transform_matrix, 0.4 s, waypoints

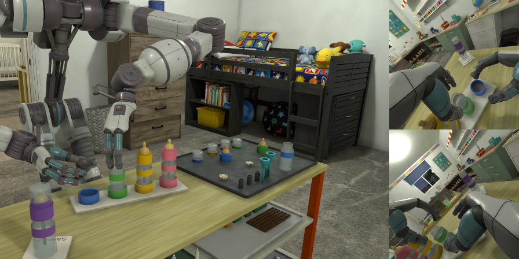R 531 -216 98, 64 73 -24, 75 -66 -1, 73, tips 21 11 153, 30 104 154, 6 104 155. L 594 -142 133, 0 0 -100, -74 67 0, 62, tips 21 -16 153, 30 -99 154, 5 -99 155. Base. Camera 1442 -705 509, -66 70 -27, 72 69 4
right matrix: 0.166 0.748 0.642 0.531 0.180 -0.663 0.727 -0.216 0.970 -0.005 -0.245 0.098; gripper: 0.073; thumb: 0.021 0.011 0.153; index: 0.030 0.104 0.154; middle: 0.006 0.104 0.155
left matrix: -0.668 -0.744 -0.002 0.594 -0.744 0.668 -0.003 -0.142 0.004 -0.001 -1.000 0.133; gripper: 0.062; thumb: 0.021 -0.016 0.153; index: 0.030 -0.099 0.154; middle: 0.005 -0.099 0.155
base: 0.000 0.000 0.000

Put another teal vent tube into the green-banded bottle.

right matrix: 0.166 0.748 0.642 0.531 0.180 -0.663 0.726 -0.216 0.970 -0.005 -0.245 0.098; thumb: 0.021 0.012 0.153; index: 0.030 0.105 0.154
left matrix: -0.641 -0.767 -0.005 0.624 -0.767 0.641 0.002 -0.084 0.001 0.005 -1.000 0.200; gripper: 0.063; middle: 0.005 -0.100 0.155
